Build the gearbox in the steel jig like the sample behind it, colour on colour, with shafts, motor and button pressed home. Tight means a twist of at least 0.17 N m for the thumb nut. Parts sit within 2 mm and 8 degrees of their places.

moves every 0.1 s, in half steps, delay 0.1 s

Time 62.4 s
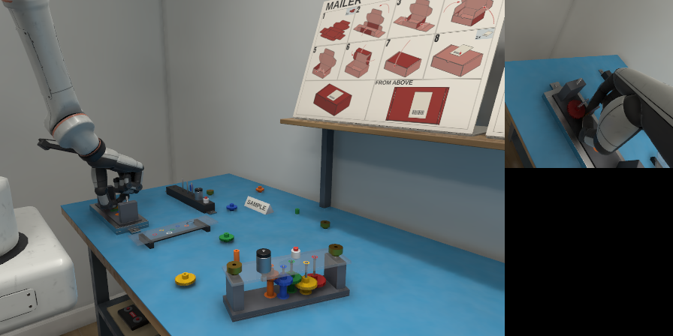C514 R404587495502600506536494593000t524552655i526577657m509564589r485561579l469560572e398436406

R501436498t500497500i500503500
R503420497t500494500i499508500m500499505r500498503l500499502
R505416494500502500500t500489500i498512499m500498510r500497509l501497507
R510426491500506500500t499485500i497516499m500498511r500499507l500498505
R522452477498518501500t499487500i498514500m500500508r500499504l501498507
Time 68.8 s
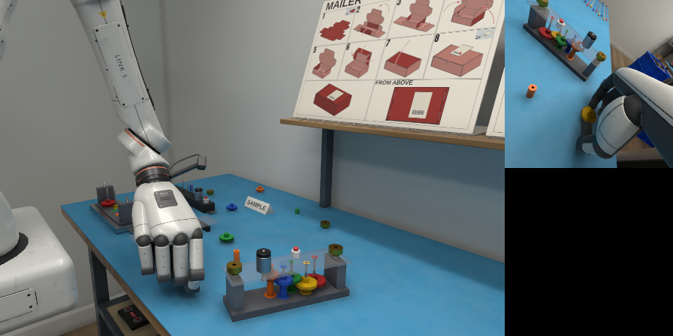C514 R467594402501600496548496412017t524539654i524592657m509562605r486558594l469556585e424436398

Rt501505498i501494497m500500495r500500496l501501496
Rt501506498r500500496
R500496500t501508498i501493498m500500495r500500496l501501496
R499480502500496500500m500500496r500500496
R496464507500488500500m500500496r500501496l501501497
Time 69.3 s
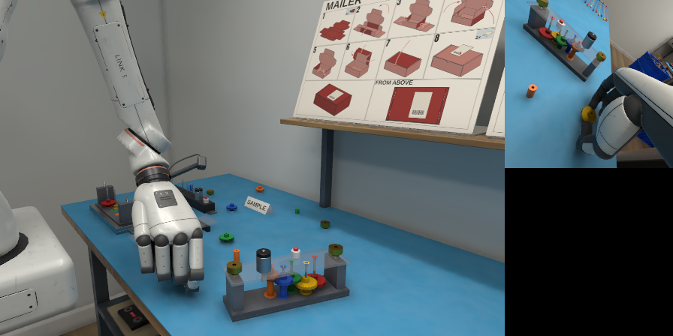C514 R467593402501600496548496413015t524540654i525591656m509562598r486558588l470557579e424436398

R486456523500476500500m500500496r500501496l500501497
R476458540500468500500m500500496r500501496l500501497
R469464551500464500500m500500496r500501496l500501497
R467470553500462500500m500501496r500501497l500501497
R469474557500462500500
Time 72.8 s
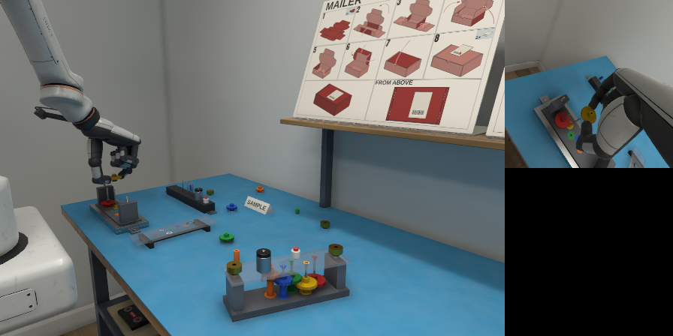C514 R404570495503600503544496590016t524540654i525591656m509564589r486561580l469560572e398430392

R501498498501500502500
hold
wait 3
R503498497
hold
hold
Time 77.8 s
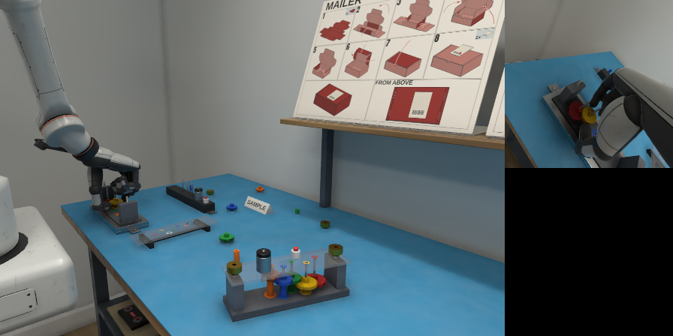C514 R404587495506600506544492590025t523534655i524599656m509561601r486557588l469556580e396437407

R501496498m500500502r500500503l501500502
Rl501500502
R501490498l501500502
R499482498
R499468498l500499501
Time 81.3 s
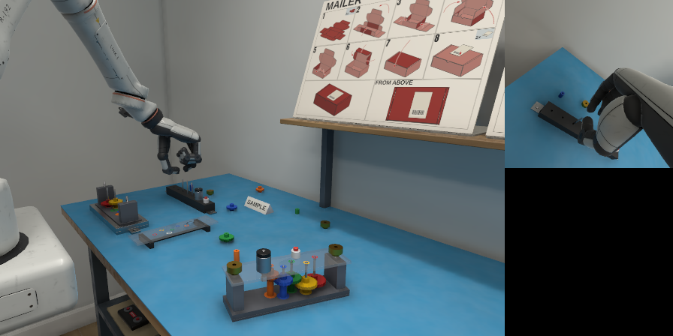C514 R444574528506600504577493563002t525549654i526583656m509562604r486557593l470556583e408447421

R498532499
R499514496t500500501l500500501
hold
R499496498
hold
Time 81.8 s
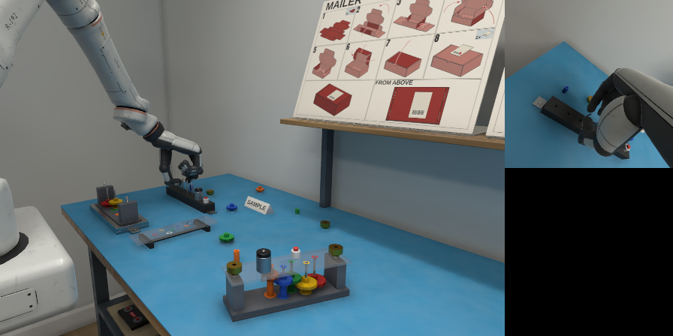C514 R444582529507600505578491562003t524549655i525585657m509561606r486557594l470556585e408450425

hold
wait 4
Rt500505500i501494500
hold
Rt500505500i501494499m499501500
Rt500503500i501494499m500501500
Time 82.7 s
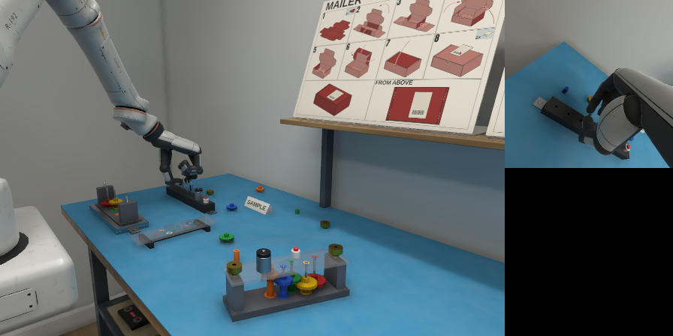C514 R444581529507600505578491562000t524553655i526580657m509561606r486557594l470556585e408450425

Rt500503500i500495500
Rt500500499i500499499l501500499
Rt501503497i501497497m500500496r500501497l501500497
Rt501506496i501494495r500500496l501500496
R499488496i501495497m500500495r500500496
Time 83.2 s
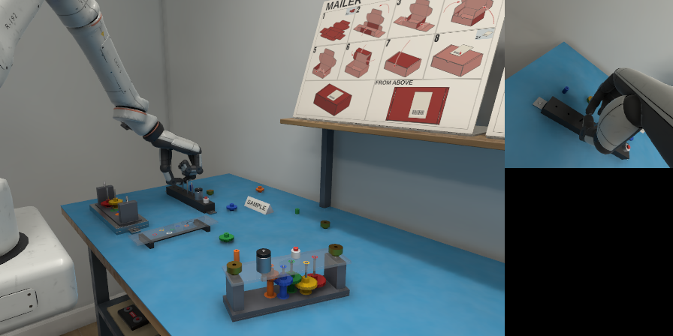C514 R444581529507600505578491562000t524554654i527577656m509562604r486557593l470556584e408450425

R499470496i501494498m500500495r500500496l501501496
R499444496r500500496
R498422494t501506498m500500496r500501496l501501497
R481424478500502500500m500500496r499501496l500501497
R451452447498506501500
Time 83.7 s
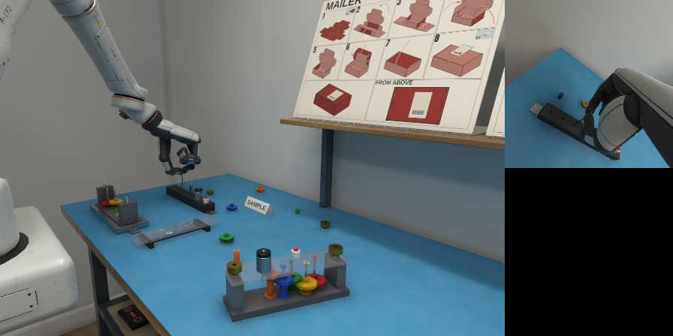C514 R444571528507600506578491562000t525555654i527575656m509562597r486557586l470557578e407445419

R427478427498508501500i501494497m500500496r499501496l500501497
R421490421500510500500
R420498417498510501500m500501496r500501497l500501497
R420504417496510501500
R420508419496508501500m500501498r500502498
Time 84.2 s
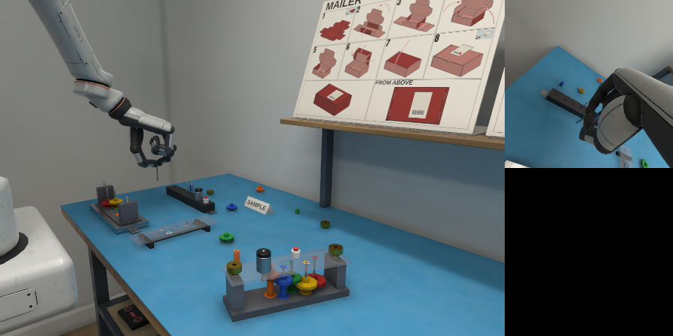C514 R427564511508600506582490556000t525555654i527575656m509563591r486558581l469559573e399436405

R420510419496508501500
R428518423496508501500
R434532432496508501500
R453544451496506501500
R479548477
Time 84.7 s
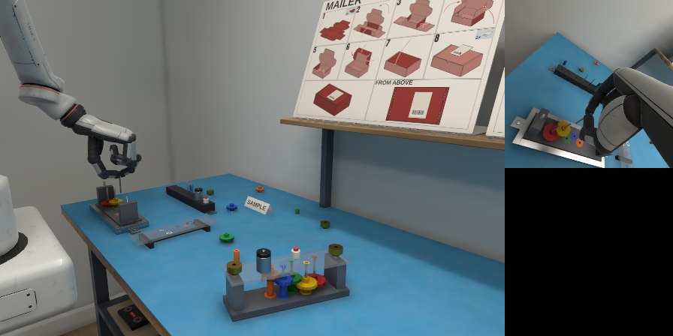C514 R407568491509600505586490550000t525555654i527575656m509564589r486560579l469559572e392432397

R496536493
R501518498499500502500
hold
hold
hold
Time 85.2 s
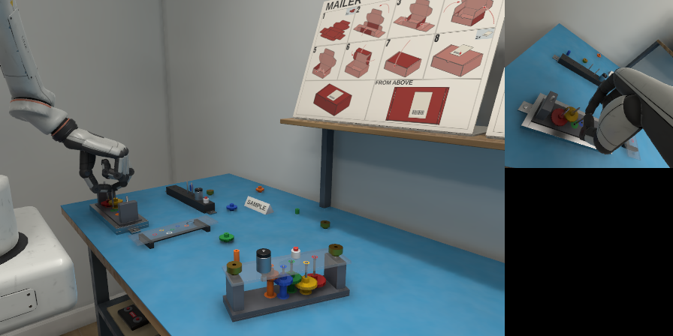C514 R404575488508600503587491549000t525555654i527575656m509564589r486560579l469559572e390435402

R502500499499500498500
R502500499498500494500
hold
R501502498
R501512498
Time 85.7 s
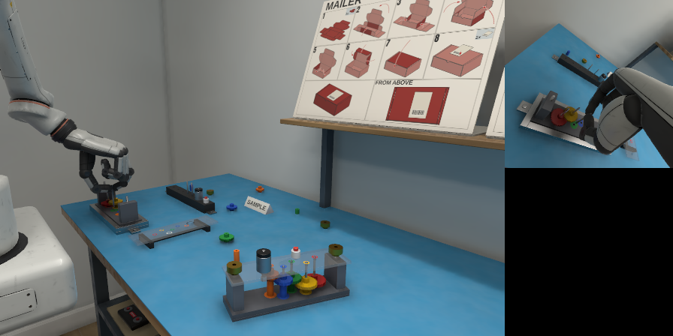C514 R404576488511599502587489549000t525555654i527575656m509564589r486560579l469559572e389435402

R501520498
R500514500
hold
hold
hold
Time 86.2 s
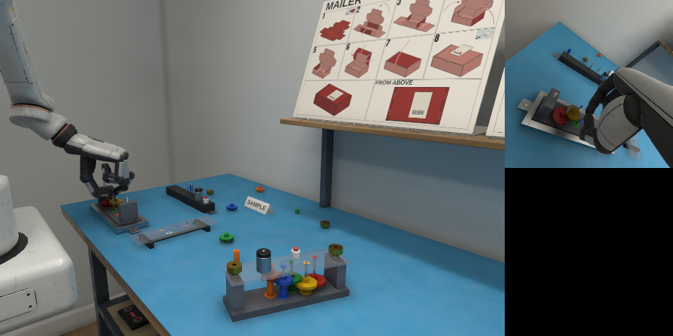C514 R404578488511599502587489549000t525555654i527575656m509564589r486560579l469559572e389436405

Rt502511495i502489494m500500501r500501501l500500501
Rt503517492i503484490
R501504498t503518491r499501500
R501508498i503484490l501500500
R501512498m500500499l501500499
R502516499
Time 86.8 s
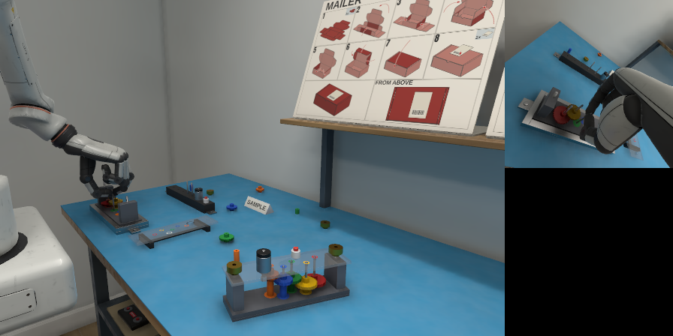C514 R404579488511599502587490549000t524556653i527575656m509564590r485561580l469559573e388436405

R504516499
R503516497
hold
hold
R504500499
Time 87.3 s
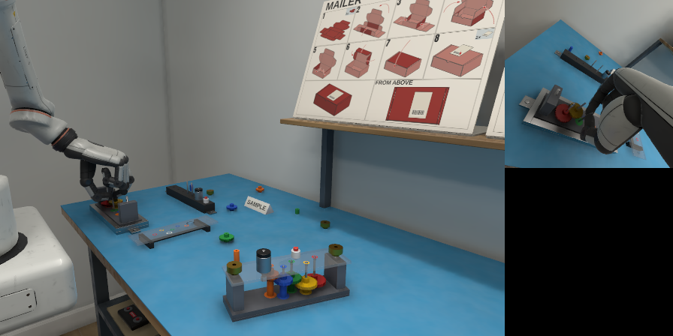C514 R404581488510599502587490549000t523556653i527574655m509564589r485561580l469559572e388437407

R504496499
R504496499
hold
R502496499
hold
hold
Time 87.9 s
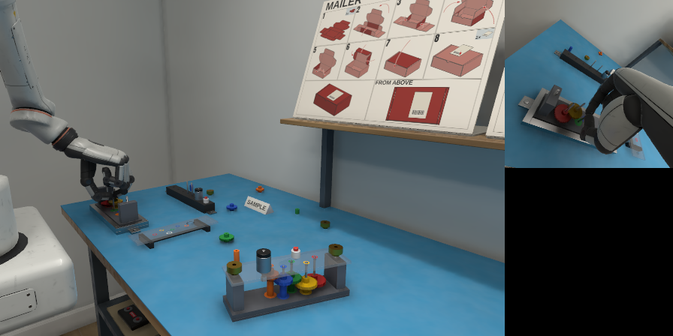C514 R404581488511599502587490549000t523555654i527574655m509564589r485561580l469559572e388437406

R502498499
R502500499
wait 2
Rt503510496i502492496
R502498499t501500500i500499500
Rt500499500i500501500
R501494498t500498500i500501500
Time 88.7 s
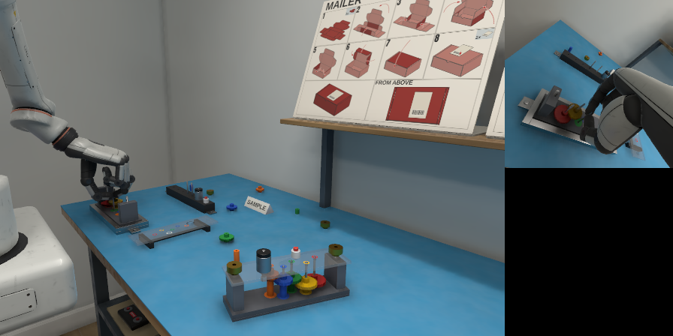C514 R405581488511599502587490549000t523554655i527575656m509564589r485561580l469559572e388437406

R501480498t500498499i500502499
R501460498t500498499i499502499
R501434498t500491501i498510500m500499506r500499502l501498504
R508420498500502500500t501493501i499510501r501495505l500498504
R544438500498510501500t501496500i499507501m500499510r500497509l501497505
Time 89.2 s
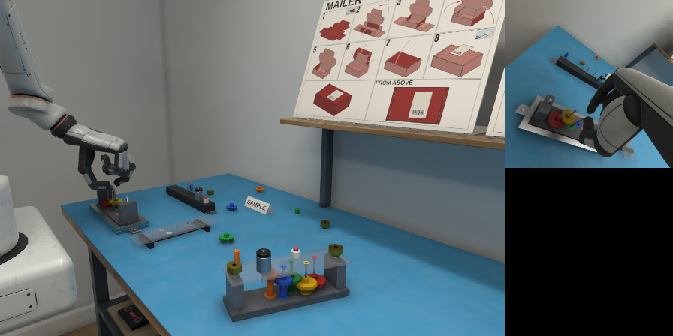C514 R405570488511599503587489549004t523547655i526583656m509563592r485560582l469558574e390434400

R584472501498520501500m499499510r500499505l501499507
R607496502499526502500i500501500r500500503
R609504502501526502500m500500503r500500503l501500505
R611504503502526499500m500501503
R609508502501526498500r500500503
